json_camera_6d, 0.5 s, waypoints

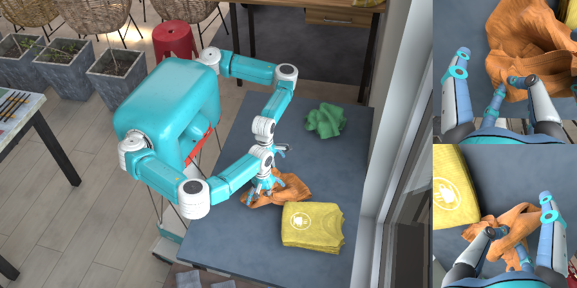R 183 185 1517, 17 66 73, -42 -62 66, 0, tips 0 3 121, 75 0 122, 0 16 121, -75 0 122. L 202 81 1608, 15 68 72, 48 58 -65, 0, tips 0 13 121, 75 0 122, 0 0 123, -75 0 122. Base. Camera 1369, -12 -66 -74
{"right": {"position": [0.183, 0.185, 1.517], "rotation": [-0.890, 0.421, -0.175, -0.424, -0.620, 0.661], "gripper": 0.000, "thumb": [0.000, 0.003, 0.121], "index": [0.075, 0.000, 0.122], "middle": [0.000, 0.016, 0.121], "ring": [-0.075, 0.000, 0.122]}, "left": {"position": [0.202, 0.081, 1.608], "rotation": [0.861, -0.449, 0.238, 0.484, 0.583, -0.652], "gripper": 0.000, "thumb": [0.000, 0.013, 0.121], "index": [0.075, 0.000, 0.122], "middle": [0.000, 0.000, 0.123], "ring": [-0.075, 0.000, 0.122]}, "base": [0.000, 0.000, 0.000]}

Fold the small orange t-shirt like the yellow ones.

{"right": {"position": [0.162, 0.234, 1.526], "rotation": [-0.893, 0.406, -0.192, -0.426, -0.630, 0.650], "gripper": 0.000, "thumb": [0.000, 0.028, 0.096], "index": [0.075, 0.000, 0.122], "middle": [0.000, -0.021, 0.090], "ring": [-0.076, 0.000, 0.121]}, "left": {"position": [0.180, 0.129, 1.617], "rotation": [0.864, -0.436, 0.251, 0.487, 0.600, -0.634], "gripper": 0.000, "thumb": [0.000, -0.015, 0.100], "index": [0.075, 0.000, 0.122], "middle": [0.000, 0.038, 0.079], "ring": [-0.075, 0.000, 0.122]}, "base": [0.000, 0.000, 0.000]}
